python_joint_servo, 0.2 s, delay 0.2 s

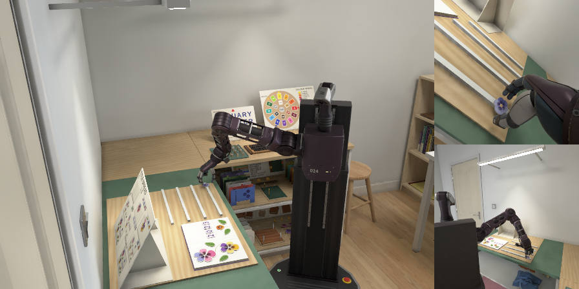R joints 146 61 82 116 -62 -68 -137, 33 -564 843, 5 1 -100, 50 -86 2, 41, tips 13 12 105, 20 66 105, 5 67 106, -8 34 55, -17 33 50. Torso joints 594. Base. Camera 1783 -24 1819, -89 -24 -39, -25 97 -3
arm.servo_j([2.541, 1.057, 1.429, 2.031, -1.076, -1.180, -2.385])
arm.gripper.move(0.041)
arm.move_thumb(0.013, 0.012, 0.105)
arm.move_index(0.020, 0.066, 0.105)
arm.move_middle(0.005, 0.067, 0.106)
arm.move_ring(-0.008, 0.034, 0.055)
arm.move_little(-0.017, 0.033, 0.050)
torso.move(0.594)
base.move(0.000, 0.000, 0.000)

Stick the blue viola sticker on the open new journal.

arm.servo_j([2.542, 1.082, 1.457, 1.996, -1.060, -1.152, -2.388])
arm.move_thumb(0.013, 0.013, 0.105)
arm.move_index(0.020, 0.065, 0.105)
arm.move_middle(0.005, 0.066, 0.105)
arm.move_ring(-0.008, 0.034, 0.054)
base.move(0.000, 0.000, -0.001)
